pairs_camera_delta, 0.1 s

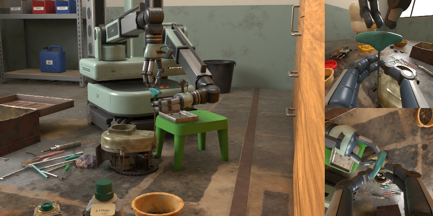R -31 -96 1499, 0 98 21, -52 18 -83, 25, tips 0 -22 145, 12 20 147, -12 20 146. L -24 -11 1521, -92 19 -35, -39 -19 90, 0, tips 0 9 145, 12 -8 147, -12 -9 147. Camera 585, 0 -98 -21

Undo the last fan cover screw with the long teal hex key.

R: position x=+0 y=+10 z=+2 rotation rx=+0.0 ry=+22.6 rz=+4.8 grip=+1 thumb thumb_x=+0 thumb_y=+0 thumb_z=+0 middle middle_x=+0 middle_y=+1 middle_z=+0 | L: position x=+0 y=+0 z=+0 thumb thumb_x=+0 thumb_y=-5 thumb_z=-2 index index_x=+0 index_y=+3 index_z=-1 middle middle_x=+0 middle_y=+5 middle_z=-2
